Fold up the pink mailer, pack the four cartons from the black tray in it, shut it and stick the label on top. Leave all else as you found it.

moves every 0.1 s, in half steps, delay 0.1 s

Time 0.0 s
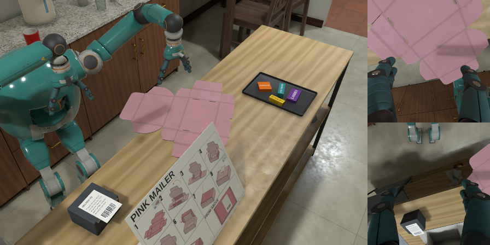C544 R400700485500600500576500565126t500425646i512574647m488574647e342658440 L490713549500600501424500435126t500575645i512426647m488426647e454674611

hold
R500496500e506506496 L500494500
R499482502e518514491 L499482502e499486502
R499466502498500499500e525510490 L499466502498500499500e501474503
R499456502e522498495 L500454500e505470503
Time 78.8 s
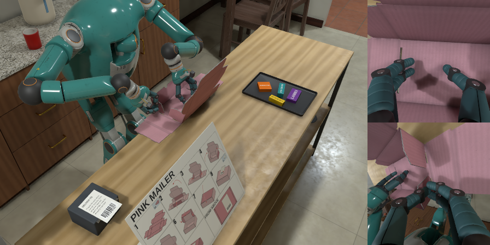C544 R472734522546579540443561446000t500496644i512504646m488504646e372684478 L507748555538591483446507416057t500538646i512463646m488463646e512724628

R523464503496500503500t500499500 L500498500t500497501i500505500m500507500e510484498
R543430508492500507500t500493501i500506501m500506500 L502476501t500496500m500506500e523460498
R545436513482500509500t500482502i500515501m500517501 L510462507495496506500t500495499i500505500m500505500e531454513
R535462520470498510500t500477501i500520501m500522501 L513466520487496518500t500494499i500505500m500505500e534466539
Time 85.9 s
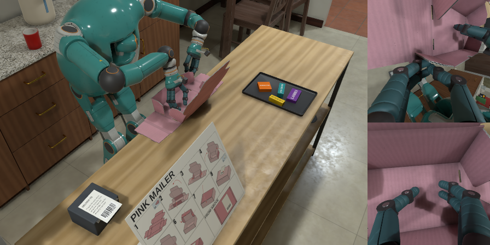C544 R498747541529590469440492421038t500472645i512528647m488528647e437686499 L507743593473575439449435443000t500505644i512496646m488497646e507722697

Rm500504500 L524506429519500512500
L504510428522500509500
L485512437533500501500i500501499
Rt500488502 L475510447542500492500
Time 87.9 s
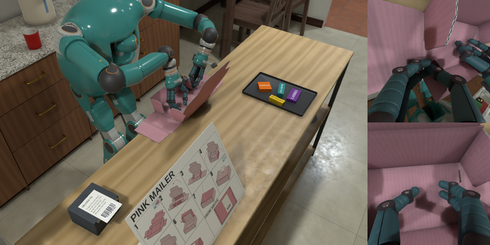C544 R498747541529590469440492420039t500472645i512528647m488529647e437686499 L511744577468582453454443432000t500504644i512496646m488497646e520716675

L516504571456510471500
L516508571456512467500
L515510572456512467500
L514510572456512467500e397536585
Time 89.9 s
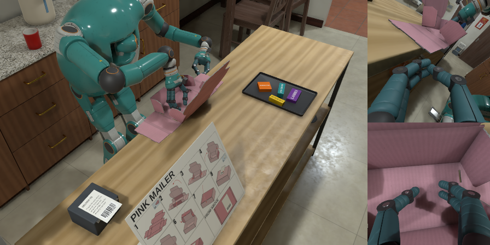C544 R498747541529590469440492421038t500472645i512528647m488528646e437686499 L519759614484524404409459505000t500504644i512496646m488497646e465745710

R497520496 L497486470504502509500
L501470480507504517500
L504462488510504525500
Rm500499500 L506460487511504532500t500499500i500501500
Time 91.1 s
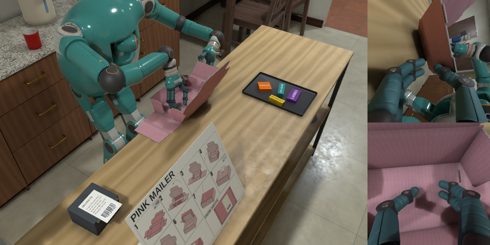C544 R498747541529590469440492421039t500472645i512528647m488528646e437686499 L522740598464529411460409487019t500519645i512484647m488483647e491733705

L508468457517492533500t500513500i500489500m500490500
L496472453513494522500t500509501i500495500m500495500
L484478452510498512500t500516500i500488500m500489500
Rm500501501 L473484451506500501500t500520499i500486500m500486500
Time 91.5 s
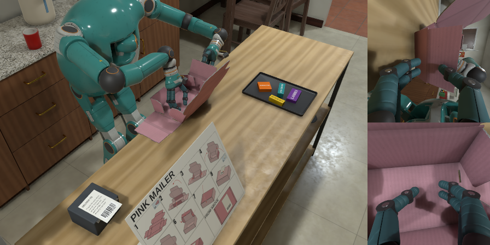C544 R498747541529590469440492421039t500472645i512528647m488528646e437686499 L523734588462532413481405474036t500529645i512476647m488476647e501728700

Rm500501500 L466494447506500496500t500520499
L469502451t500502500i500503499m500503499
Rt500492503 Lt500489501i500505500m500506500
L504504502m500505500
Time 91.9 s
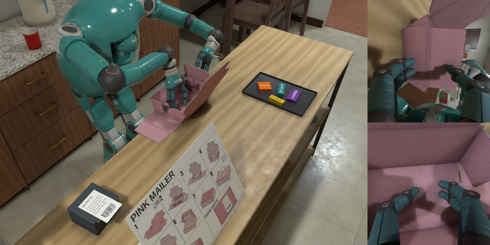C544 R498747541529590469440492421039t500472645i512528647m488528646e437686499 L516732578462535414480407471059t500544645i512468647m488467647e506726695

L522502531497500501500t500488500i500503500m500503500
L536502549496500503500t500498499i500504499m500504499
L539512555t500491498i500511498m500511498
L540522554499500502500t500484496i500517496m500517496
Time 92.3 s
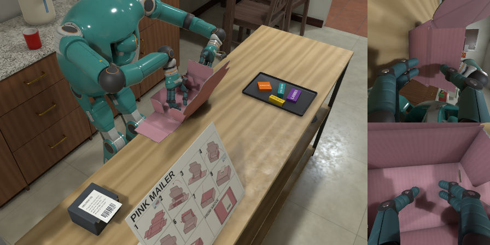C544 R498747541529590469440492421039t500472645i512528647m488528646e437686499 L521733586462533414481406472042t500532645i512473646m488473646e504726698

R497514496t500491502 L535526546t500479494i500519495m500519495
R496502498 L528524538t500482494i500515495m500515495
R496478500 L518512522t500507504i500491503m500491503
R496448503t500490501i500504500m500503500 Li500486505m500486505
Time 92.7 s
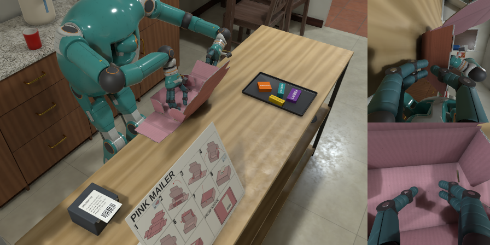C544 R498746541528591469440491421041t500469646i512528647m488528646e437686499 L527737595462532413482406473004t500512639i512491642m488491642e501727702

R487422503t500490499i500513500m500512500 L500500500t500512505
R475416501499498502500t500486498i500520500m500520500
R470426496503494499500t500482498i500525499m500525500
R473442496506488496500t500479499i500527499m500527500
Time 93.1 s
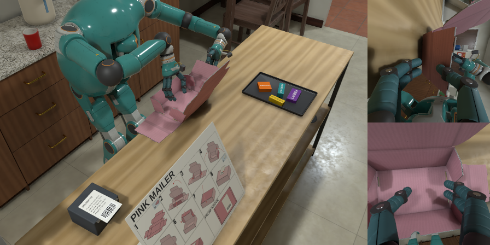C544 R495731541528591468440490420066t500456646i512538647m488539647e436677498 L528737596462533414481406473028t500523645i512478646m488478646e501726702

R479466492510478494500t500475500i500528500m500526500
R486486488513470488500i500519500m500515500
R487496487513468487500m500510499
R488498487513468487500t500497499
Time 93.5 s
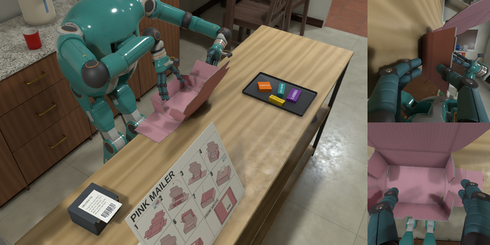C544 R490723540539590482456501410126t500426646i512573647m488571647e425674490 L528737596462533414482406473029t500524645i512477647m488477647e501726702

R490498488513468487500
R490500488513468484500
R492500489511468483500
R493500487511470483500
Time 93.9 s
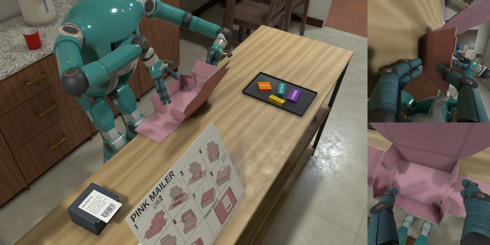C544 R488722537551586501481513403126t500425645i512574647m488574646e409677482 L528737596462533414482406473029t500524645i512477647m488477647e501726702

R493502487510470480500
R494504490511470479500
R494504490509470478500
R494504490509470478500
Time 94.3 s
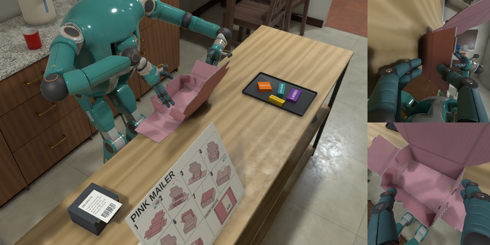C544 R487722535562576520506521402126t500425645i512574647m488574646e393680478 L528737596462533414482406473029t500524645i512477647m488477647e501726702

R496504491509470478500e444500496
R498504490508472475500
R498506490506474474500
R497506492506474474500
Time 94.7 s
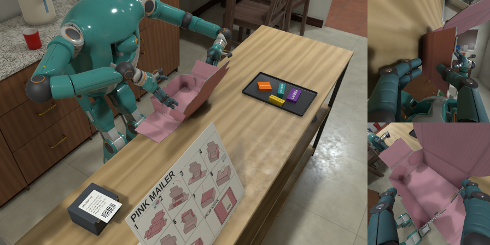C544 R486722534568562539531523408126t500425645i512574647m488574646e380680477 L528738596462533414482406472029t500524645i512477647m488477647e501727702

R500508491507474472500
R502508492506474470500
R501510494506476470500
R501510494506478470500
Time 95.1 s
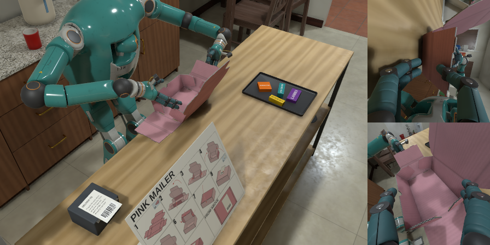C544 R486723532571545555552519417126t500425645i512574647m488574646e374687478 L528737596462533414482406472029t500524645i512477647m488477647e501727702

R503510495506478470500
R504510496505478467500
R504512496506480465500
R505512494508482466500e507606544
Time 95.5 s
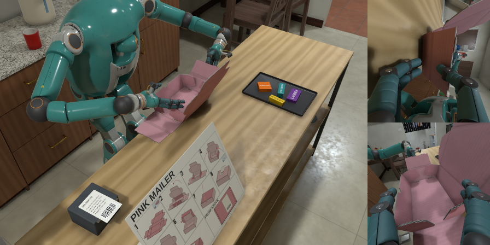C544 R486724531570528566567510426126t500425645i512574647m488574646e371707481 L528738596462533414482406472029t500524645i512477647m488477647e501727702

R504512496508484466500e517610555
R506514496505486467500e524604559
R506520496503490477500e526578551
R504522497503494486500e521554539
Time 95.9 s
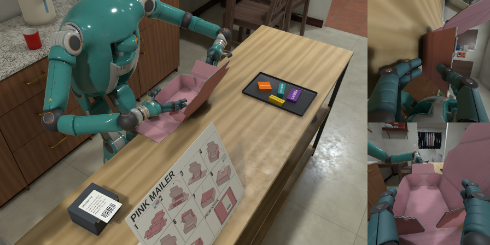C544 R487726529565507575576495435126t500425645i512574647m488574646e374730493 L528738596462533414482406472029t500524645i512477647m488477647e501726702

R502524501e512536530
R499526502e507530526
R500514500
hold
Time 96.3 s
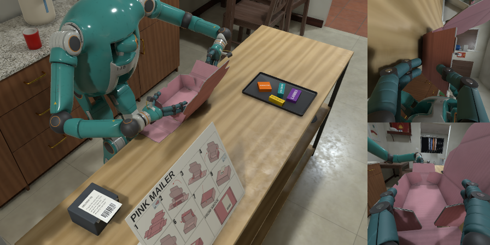C544 R488731529564501577577491437126t500425645i512574647m488574646e377739500 L528737596462533414481406472029t500524645i512477647m488477647e501726702

Rm500499500
hold
hold
Rt500499500m500499501
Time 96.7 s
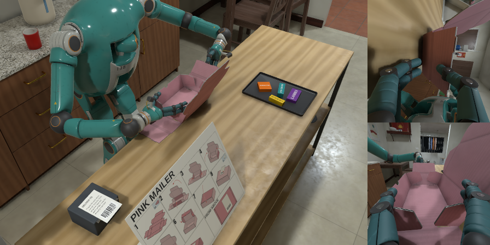C544 R488731529564502577577492437126t500425645i512574647m488574646e378740500 L528738596462533414482406472029t500524645i512477647m488477647e501726702

L500498500
Rm500499501
L501498498
L501498498
hold
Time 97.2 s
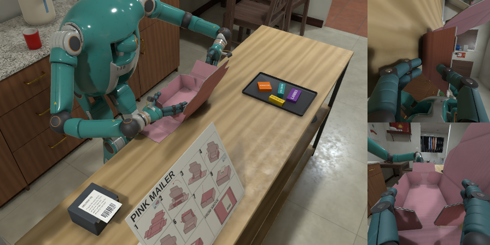C544 R488731529564502577577491437126t500425646i512574647m488574647e378739500 L528737596462533414482406472029t500524645i512477647m488477647e501726702

hold
Rt500508500i500492500m500491500
R499510502499500497500t500512500i500488500m500488500
Rt500510499i500490499m500489499
R500512500t500508499i500492499m500491499
